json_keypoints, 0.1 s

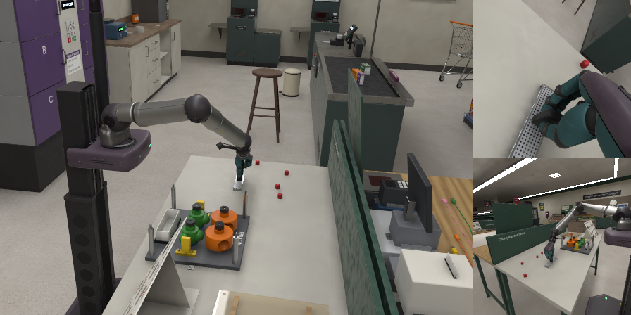R 520 286 51, 0 0 -100, -4 100 0, 10, tips 15 31 124, 23 56 126, 6 56 125, -10 40 65, -21 39 59. Base. Camera 724 -1582 964, -11 91 -40, 99 13 4
{"arm": {"points": [519.6, 286.3, 171.2, 520.2, 271.2, 51.3, 518.9, 300.7, 51.2], "thumb": [15.1, 31.1, 124.4], "index": [23.4, 55.6, 125.5], "middle": [6.1, 55.6, 125.4], "ring": [-9.8, 40.4, 64.7], "little": [-21.2, 39.3, 58.6]}, "base": [0.0, 0.0, 0.000]}

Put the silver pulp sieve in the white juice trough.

{"arm": {"points": [519.5, 286.4, 171.5, 520.0, 276.0, 51.6, 519.1, 296.0, 51.5], "thumb": [17.0, 54.7, 116.6], "index": [21.8, 46.4, 121.8], "middle": [5.4, 45.4, 120.5], "ring": [-9.8, 40.4, 61.9], "little": [-20.2, 39.2, 55.7]}, "base": [-0.1, 0.0, 0.000]}
